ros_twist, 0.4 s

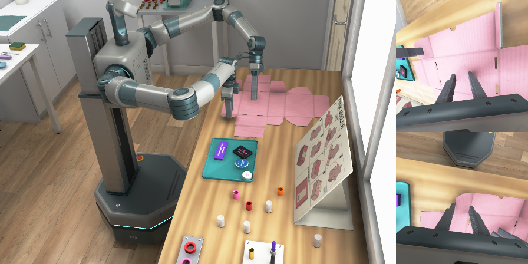R 554 -94 42, 0 13 -99, 2 99 13, 44. L 652 65 25, 0 -46 -89, 2 89 -45, 38. Base. Camera 787 -1622 1104, -20 77 -60, 98 19 -8

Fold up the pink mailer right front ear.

right_twist: {linear: {x: 0.000, y: 0.130, z: 0.025}, angular: {x: 0.20, y: 0.00, z: 0.01}}
right_gripper: {position: 0.040}
left_twist: {linear: {x: -0.001, y: -0.001, z: 0.001}, angular: {x: 0.00, y: 0.00, z: 0.00}}
left_gripper: {position: 0.040}
cmd_vel: {linear: {x: 0.000, y: 0.000}, angular: {z: 0.002}}
